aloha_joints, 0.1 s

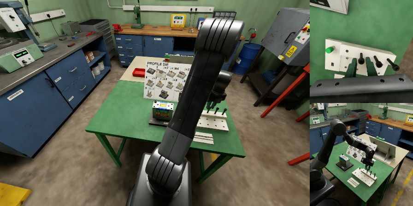R joints 22 41 84 -1 56 -39, 514 -251 964, 0 -1 -100, 31 -95 1, 24. Torso joints 493. Base. Camera -88 14 1538, 70 13 -70, 18 -98 0
[0.376, 0.711, 1.457, -0.009, 0.972, -0.687, 0.22, 0.493, 0.000, 0.000, 0.000]

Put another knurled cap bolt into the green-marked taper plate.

[0.376, 0.712, 1.457, -0.009, 0.974, -0.687, 0.00, 0.493, 0.000, 0.000, 0.000]
